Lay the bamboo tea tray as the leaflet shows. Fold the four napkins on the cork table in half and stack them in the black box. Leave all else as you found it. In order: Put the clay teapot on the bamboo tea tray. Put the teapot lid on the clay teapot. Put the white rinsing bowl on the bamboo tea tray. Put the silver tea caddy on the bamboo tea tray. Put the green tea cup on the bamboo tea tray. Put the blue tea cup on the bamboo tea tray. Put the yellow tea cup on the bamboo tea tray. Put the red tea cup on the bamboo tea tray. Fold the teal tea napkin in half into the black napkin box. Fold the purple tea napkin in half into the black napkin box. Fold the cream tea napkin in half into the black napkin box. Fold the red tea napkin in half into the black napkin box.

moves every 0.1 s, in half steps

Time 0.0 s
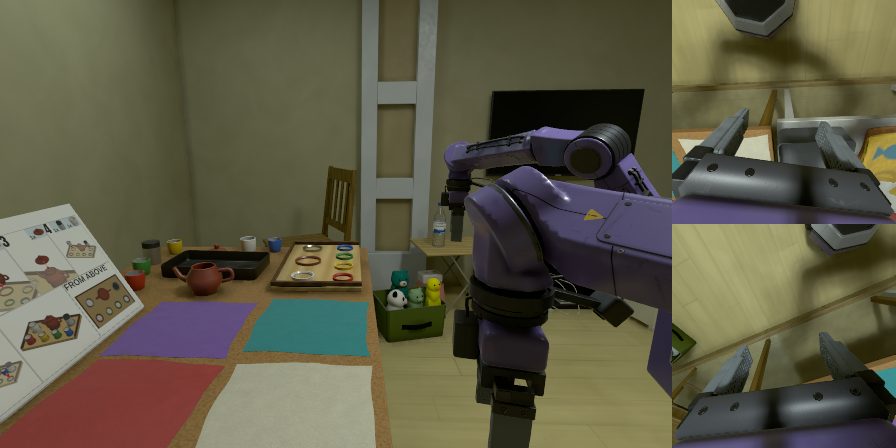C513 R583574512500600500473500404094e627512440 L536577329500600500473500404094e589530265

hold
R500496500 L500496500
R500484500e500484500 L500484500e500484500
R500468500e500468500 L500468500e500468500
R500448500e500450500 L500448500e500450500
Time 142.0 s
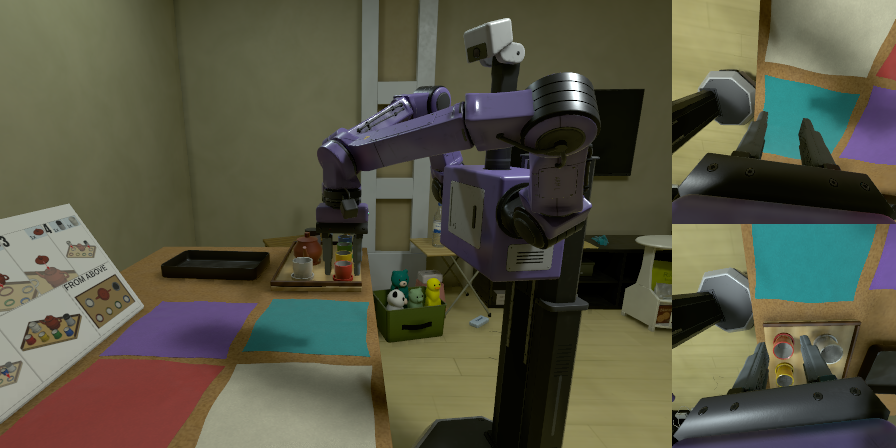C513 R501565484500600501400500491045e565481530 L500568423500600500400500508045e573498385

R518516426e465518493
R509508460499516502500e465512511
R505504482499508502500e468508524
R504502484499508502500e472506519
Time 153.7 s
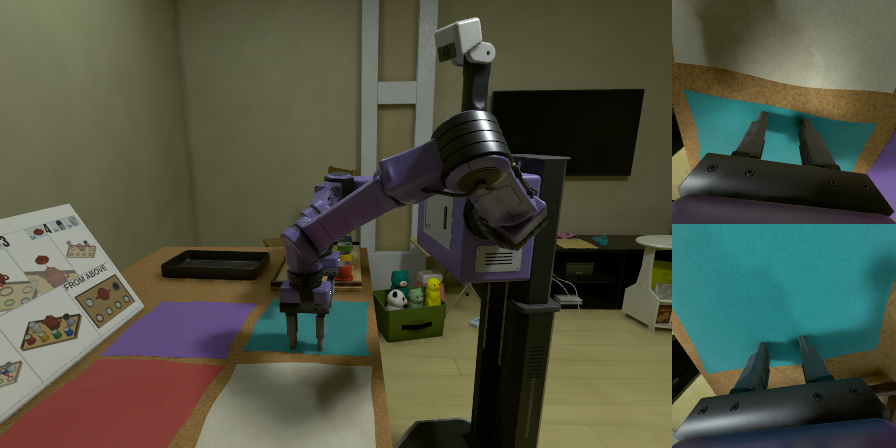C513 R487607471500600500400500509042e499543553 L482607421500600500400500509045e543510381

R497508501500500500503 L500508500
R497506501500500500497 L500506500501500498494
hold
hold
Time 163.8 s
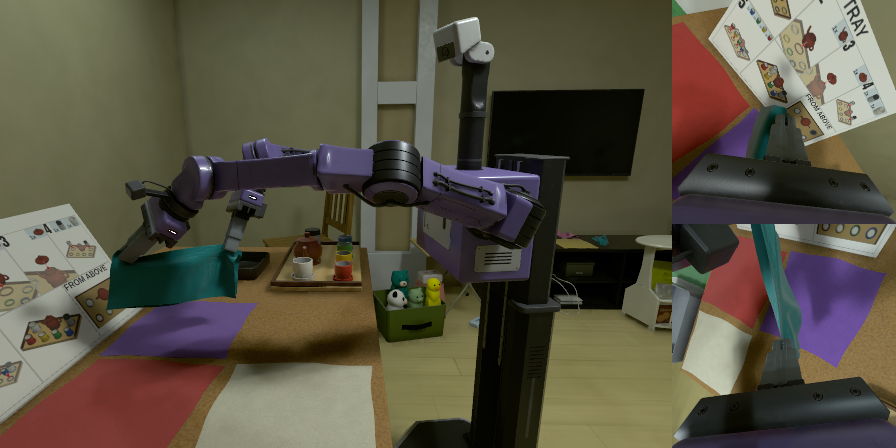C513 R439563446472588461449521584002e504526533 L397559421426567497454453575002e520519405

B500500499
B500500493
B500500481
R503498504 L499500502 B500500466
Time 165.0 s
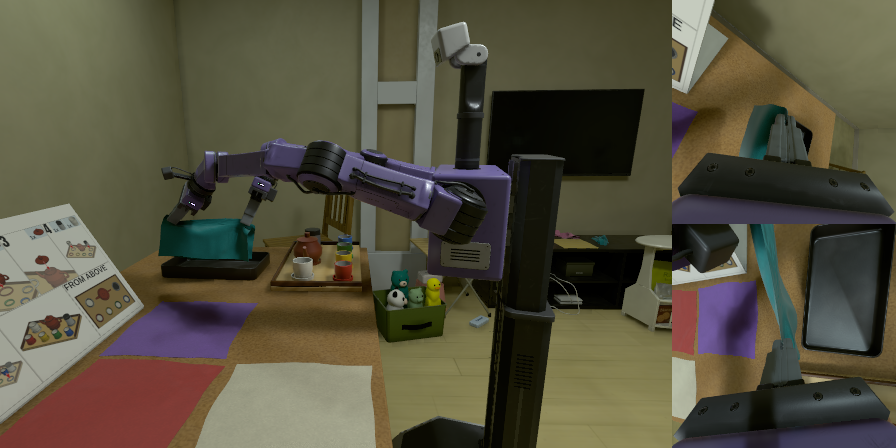C513 R433563516459588476489521597002e527526566 L384559510432567528490453588002e491519443

B500500433
B500500443
L500500496 B500500454
L499500493 B500500467
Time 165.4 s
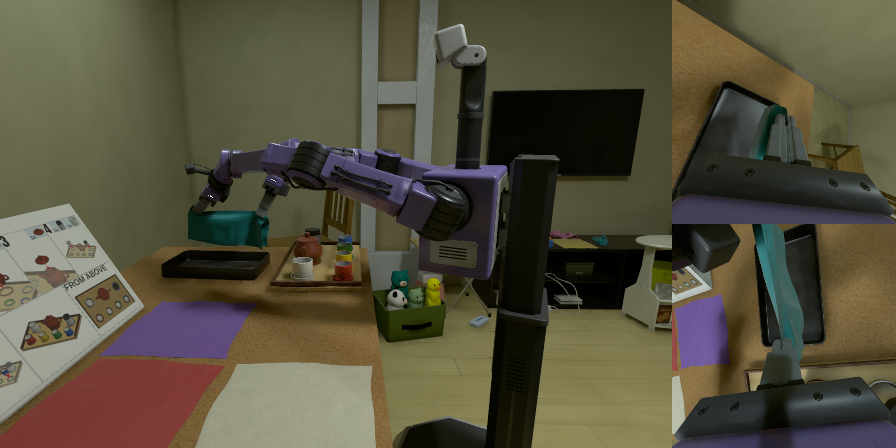C513 R438563540456588483504521598002e540526577 L389559543437567538503453588002e484519461

R501500494 B500500482
hold
R500500491 L497498492
hold
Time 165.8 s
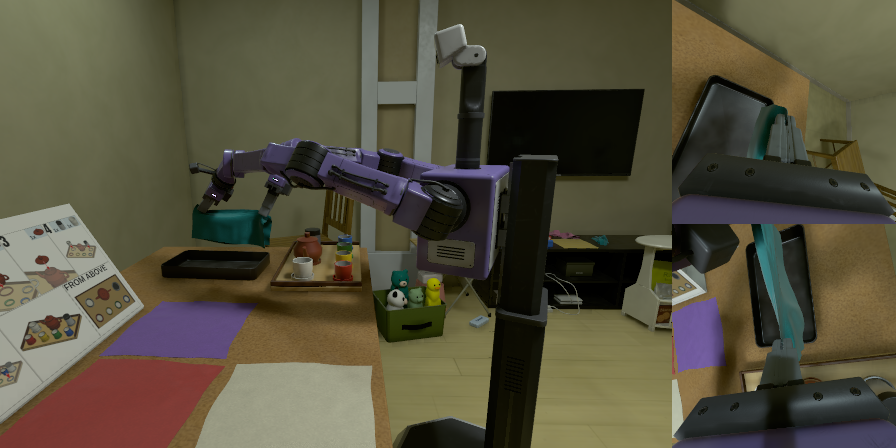C513 R439563543455588484506521598002e543526578 L390559546438567540505453588002e483519464

hold
hold
hold
hold
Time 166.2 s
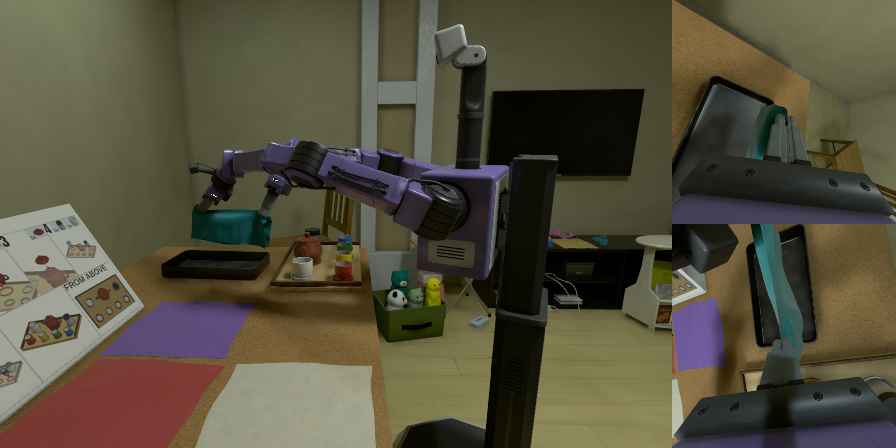C513 R439563543455588484506521598002e543526578 L390558546438567540505453588002e483519464

hold
R500500500 L500500500
hold
hold
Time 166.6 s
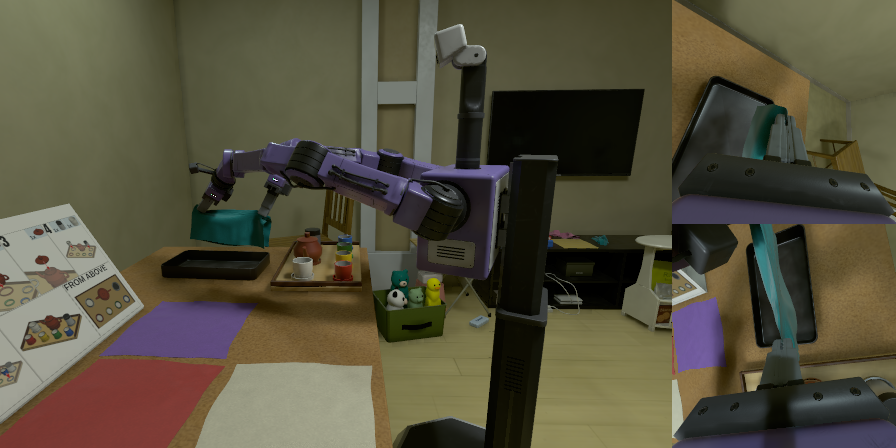C513 R439563543455588484506521598002e543526578 L390559546438567540505453588002e483519464

hold
hold
hold
hold
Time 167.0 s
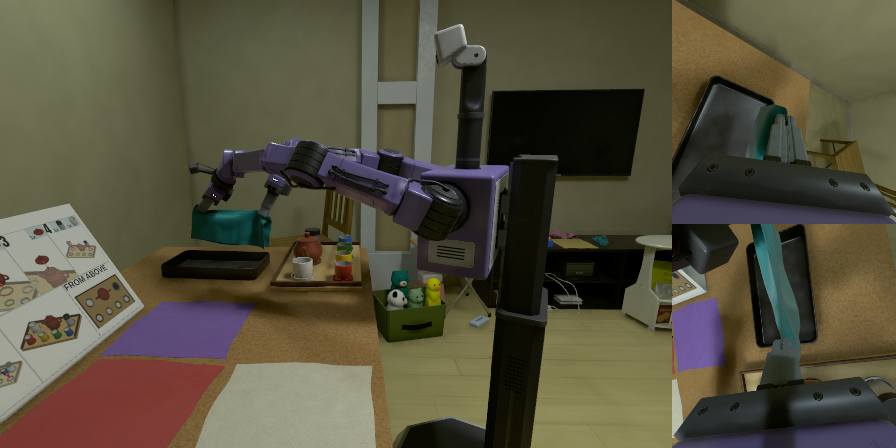C513 R439563543455588484506521598002e543526578 L390559546438567540505453588002e483519464

hold
hold
hold
hold
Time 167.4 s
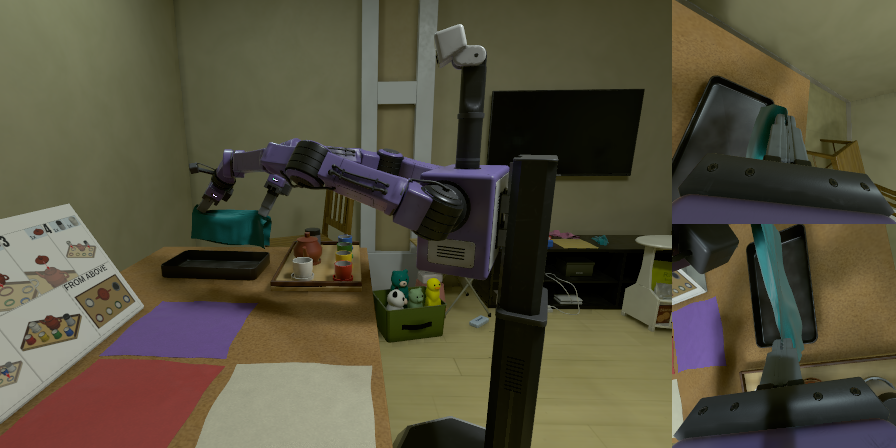C513 R439563543455588484506521598002e543526578 L390559546438567540505453588002e483519464

hold
hold
hold
hold
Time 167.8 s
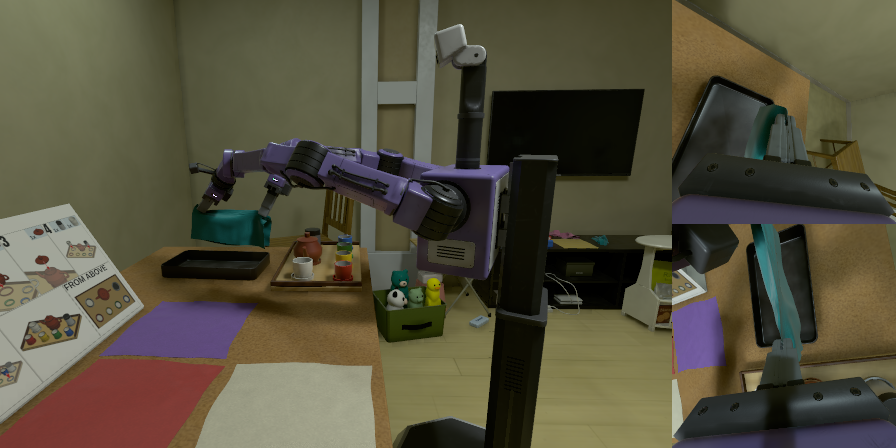C513 R439563543455588484506521598002e543526578 L390559546438567540505453588002e483519464

hold
hold
hold
hold
hold
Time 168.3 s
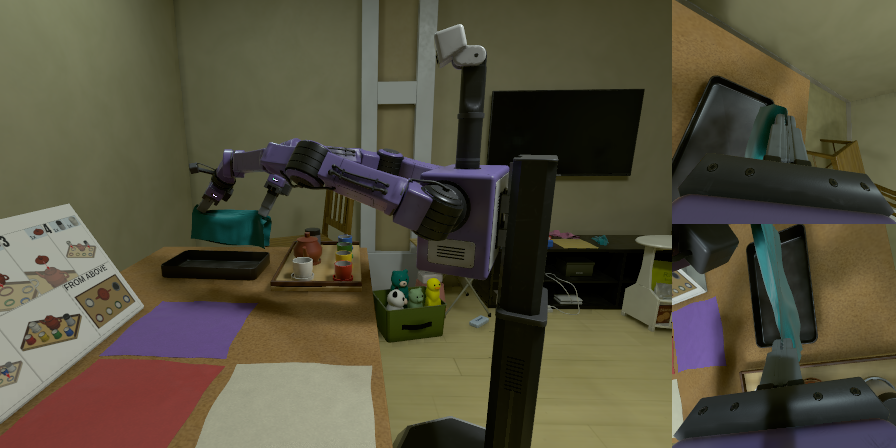C513 R439563543455588484506521598002e543526578 L390559546438567540505453588002e483519464

R497498501499502502500 L495500502501500503500
R490498502500502504500 L488500505504498505500
R481498506501504507500 L481502511507498508500
R471500508502504510500 L472502515510496512500
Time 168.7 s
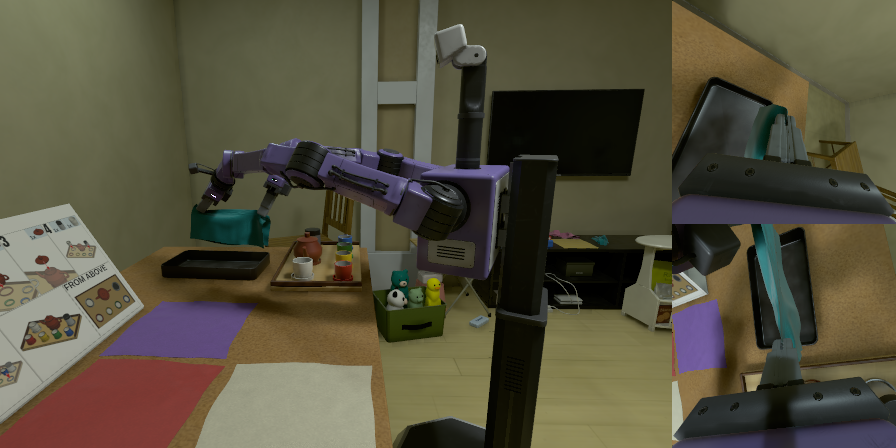C513 R438563543454587484506521598002e542526577 L389558546437566540505451587002e483519464

R463502510502506514500 L463504519512496515500
R457506514501508516500 L457506523514496516500
R454512519501510516500 L456510529516496517500
R459522524501510516500 L460520534514496516500
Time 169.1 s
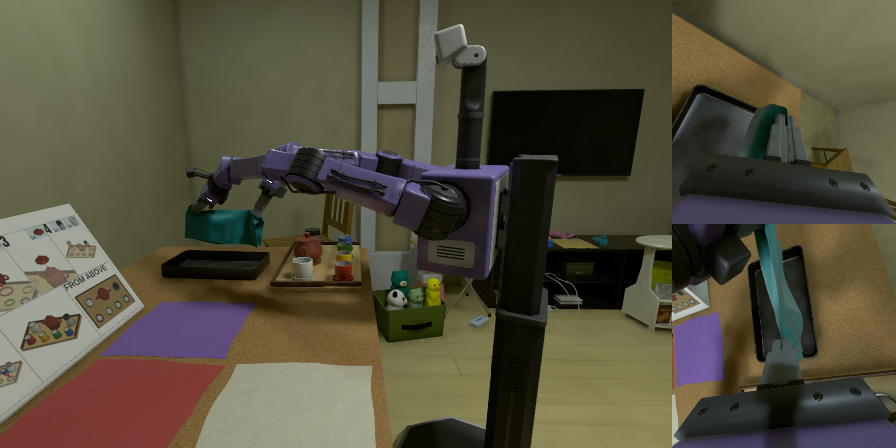C513 R432564545447584486508521597002e541528574 L384559549431559543507446584002e483523468

R472536528501508512500 L471534535
R485550528 L484550532507498508500
R495562522 L494562524
R500568513 L498568513499498502500
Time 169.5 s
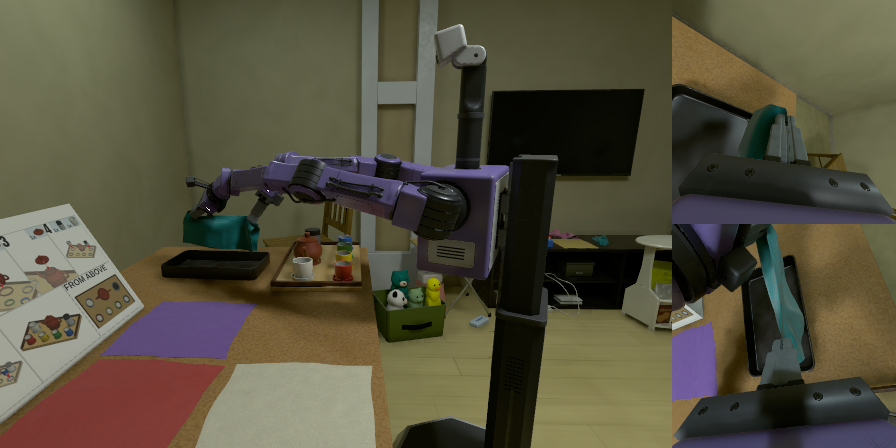C513 R428571549443581489510521597002e541531576 L380566554428553545509443582002e483530475

R501566494497500501500 L498570495495500502500
R498566477495500502500e495536504 L496568478488500501500
R498558461492500503500 L495564461484500501500
R497554449490500502500 L493558452479500501500
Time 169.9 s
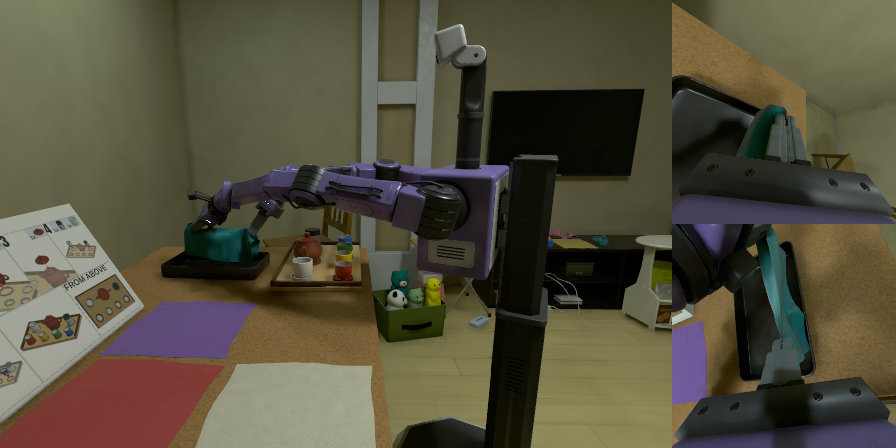C513 R428581547442581487510523597002e540535577 L380576553428555543509446584002e483533475

R496548442489502503500 L493554444476502499500
R495546439489502503500 L493552440474502498500
R495544439489502503500 L493552440474502498500
R495544439489500503500 L492552442473502500500
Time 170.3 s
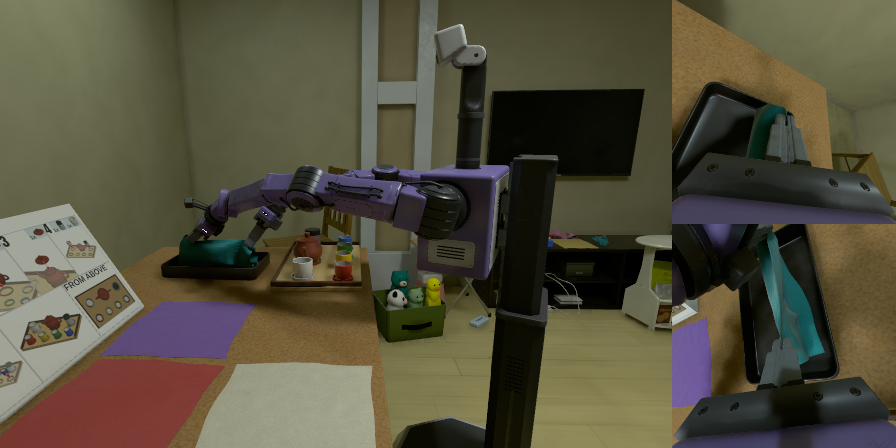C513 R427588538441579483510528595002e539539573 L379584544429560536510457590002e481534472

R495542444489500503500 L494550445473502500500
R496542446489500503500 L493550447473500500500
R497542449487500503500 L494550450474500498500e496520491
R497540449487502504500 L494548450474500498500
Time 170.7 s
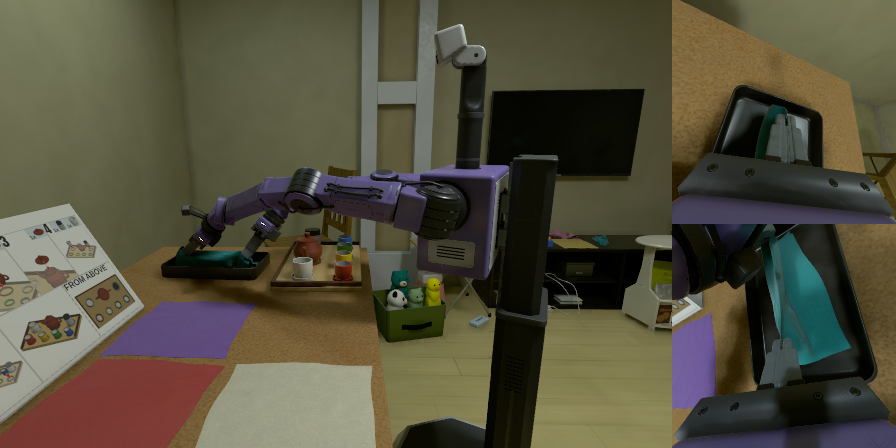C513 R426594530440577479510534594002e538543569 L378592537429565529510470595002e481535470

R497538453489502503500 L494544454476500499500
R497534458489502503500 L494540459480500499500
R498528465492500503500 L495532466484500501500
R498520474 L496524473
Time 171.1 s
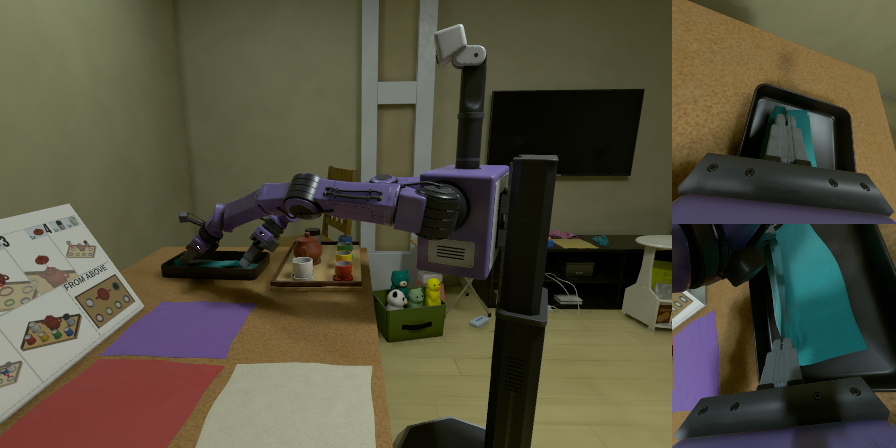C513 R425600524438575475510539592002e538547565 L377598530430568522511480597002e480538469

hold
hold
hold
hold
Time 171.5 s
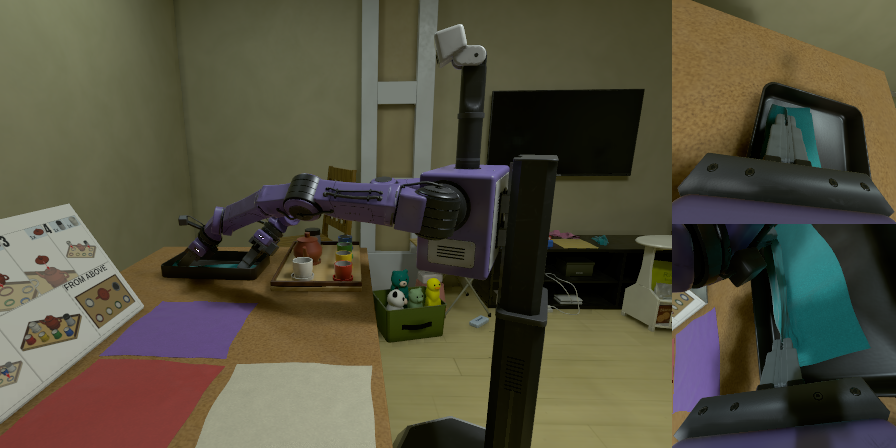C513 R425601522438574474510540591002e538548563 L377600528430568520511482598002e480538469

hold
R503494504 L499494502
R504488509501500498500 L498486508503500499500
R506478519504500497500 L500474518506500501500
R507468526505500498500 L502464526509498500500
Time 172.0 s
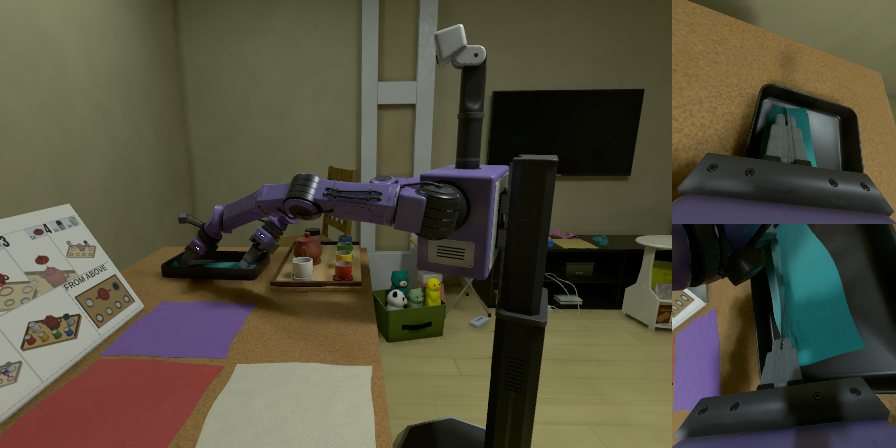C513 R425600523438575475510539591002e538547564 L377598530430568521511481598002e480538469

R509458536508500497500 L505454534513498500500
R509452543511498497500 L506446541514500498500
R511448548511498497500e506468537 L505442547516500499500
R511446553512498495500e508468533 L506440550516500499500
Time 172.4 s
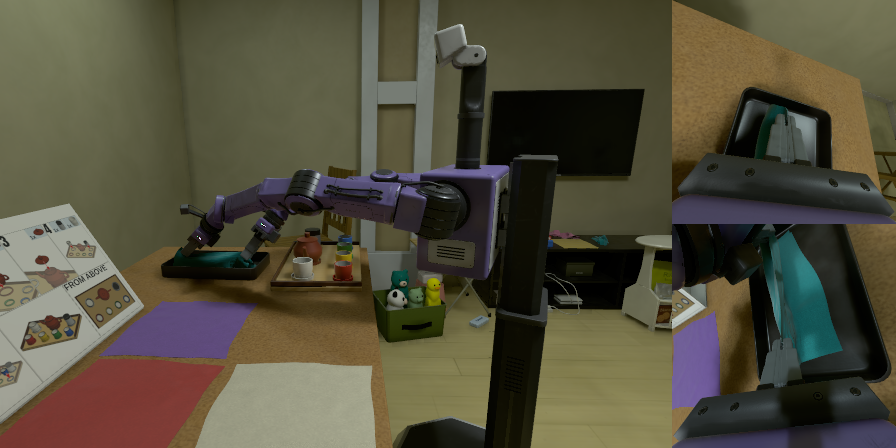C513 R426593529440577478510534593002e538543569 L378590536431567526510474596002e481536470

R510446555512500495500e510470532 L507440553518500500500
R510444555513500496500e508470529 L507440553518500500500
R510446555513500496500e510472528 L507440553516500499500
R510446555512498495500e509470522 L507442553516500499500
